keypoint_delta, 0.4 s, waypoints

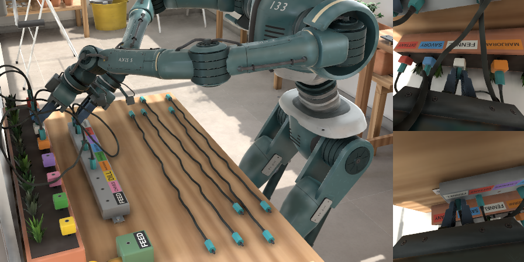R -334 640 1293, -64 70 -30, 42 0 -91, 14. L -388 564 1151, -71 71 -2, 2 0 -100, 14. Base. Camera 688, 0 46 89, 100 0 0

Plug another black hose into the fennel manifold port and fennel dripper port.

R500497500496500509504500491 L502496500498498490498498510 B500500500
